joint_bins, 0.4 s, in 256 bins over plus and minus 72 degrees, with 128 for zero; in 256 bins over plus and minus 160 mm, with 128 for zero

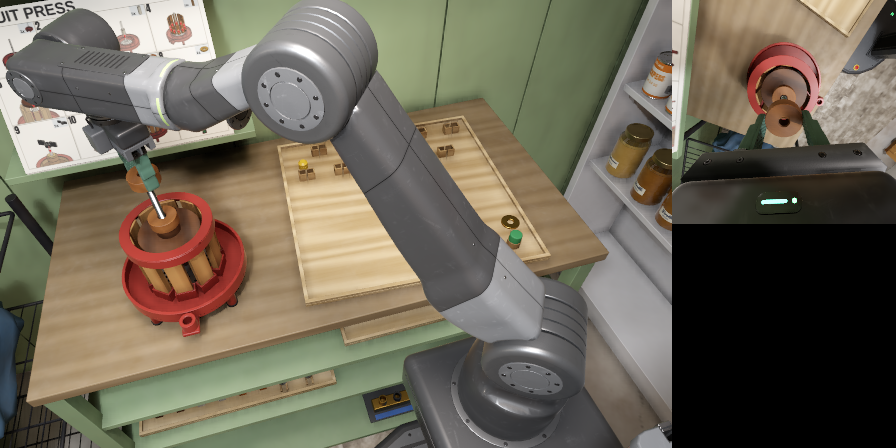R joints -54 46 46 0 88 -66, 489 475 310, 0 0 -100, -87 -49 0, 50. Torso joints 544. Base. Camera -163 300 833, 64 -14 -75, -27 -96 -5

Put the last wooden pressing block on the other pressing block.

128 128 130 128 126 128 94 128 128 128 128
